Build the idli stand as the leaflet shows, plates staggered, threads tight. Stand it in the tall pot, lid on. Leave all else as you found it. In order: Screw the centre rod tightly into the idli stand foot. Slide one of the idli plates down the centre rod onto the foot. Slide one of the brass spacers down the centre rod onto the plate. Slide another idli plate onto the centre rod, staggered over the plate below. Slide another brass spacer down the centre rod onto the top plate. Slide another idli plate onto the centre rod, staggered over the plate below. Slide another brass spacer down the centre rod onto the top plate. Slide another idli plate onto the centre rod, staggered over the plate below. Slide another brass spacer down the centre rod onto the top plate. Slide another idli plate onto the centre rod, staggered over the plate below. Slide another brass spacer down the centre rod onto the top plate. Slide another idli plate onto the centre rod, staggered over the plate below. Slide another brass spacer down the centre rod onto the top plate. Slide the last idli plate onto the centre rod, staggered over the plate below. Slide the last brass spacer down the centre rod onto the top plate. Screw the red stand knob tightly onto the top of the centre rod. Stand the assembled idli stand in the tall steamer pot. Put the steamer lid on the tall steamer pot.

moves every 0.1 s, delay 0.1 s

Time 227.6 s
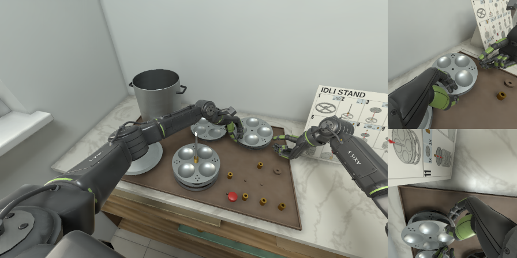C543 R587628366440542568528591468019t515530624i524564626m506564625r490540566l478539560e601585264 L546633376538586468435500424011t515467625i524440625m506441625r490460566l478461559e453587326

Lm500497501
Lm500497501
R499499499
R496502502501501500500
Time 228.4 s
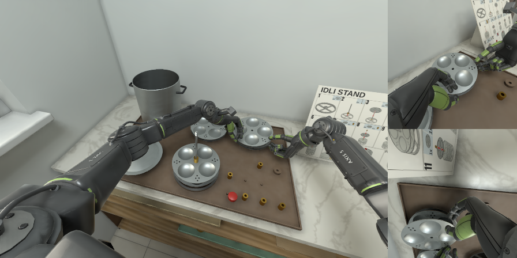C543 R584630369442542570527591468019t515530624i524563626m506564625r490540566l478539560e599585266 L546633376538587468435500424012t515467625i524440625m506440625r490460566l478461559e453587326

R492499506t500505500i500494500m500495500
R496499503t500505500i500494500m500495500
Rt500505500i500494500m500495500
Rt500505500i500494500m500499500
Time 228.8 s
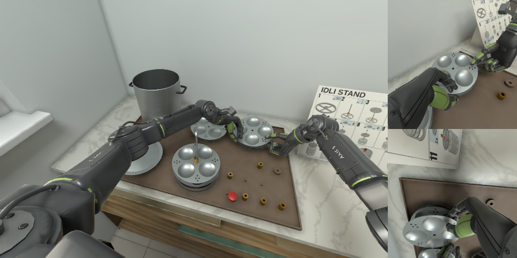C543 R582630371442542570527591468005t515537625i524555626m507557626r490540566l478539560e595584269 L546633376538586468435500424012t515467625i524440625m506439625r490460566l478461559e453587326

Rt500505500
Rt500508497i499495498m499494497l501500499 L499493499m501499501
Rt502521490i496488494m499487493r500501498l501500498 L499487499
Rt504533482i495482491m499482490r500500497l501500497 L500484498e499491504
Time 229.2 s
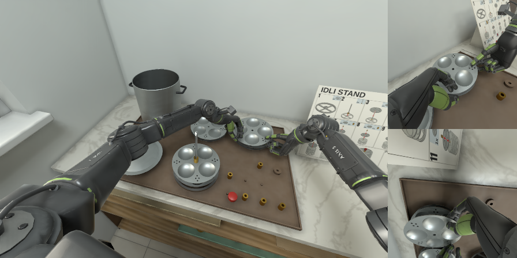C543 R581630371442542570527591468000t515540625i524552626m506555625r490540566l479539559e595584269 L546632376538587468435500424013t515467625i524440625m507438626r490460566l478461559e453587326

Rt505535480i495480490m499484491r500500497 L500486498m500501499
Rr500500497l501500497 L499490499m499502499
Ri497479489r500500497
Rr500500497l500500498
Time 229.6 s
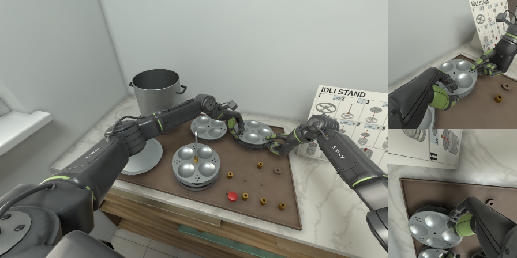C543 R582630371442542570527591468000t515542623i522552626m504553624r490540562l479539556e595584269 L546627376538586468435500424012t515467624i524440625m506439626r490460566l478461559e451584327

Rr500500497l500500498 L500499498
L500497498
Rr500501498l500501498 L497489497
R499498498 L492479495
R500493498503501502500 L480474491500497500500
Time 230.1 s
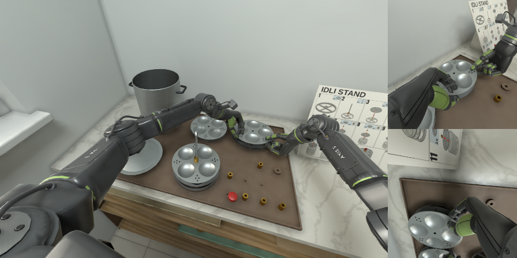C543 R582630371442542570527591468000t515542623i523552626m504553624r490540558l479540553e595584269 L546625376538586468435500424012t515467624i524440625m506439625r490460566l478461559e450583327

R501488497507501506500t505533481r499501499l500501499 L467474488500494499500
R501479495512500510500 L452475484499492498500
R501472494516499513500 L443475481498490498500
R500464498518500514500m500486492r500501499l500501499 L439474480498489498500e437485481
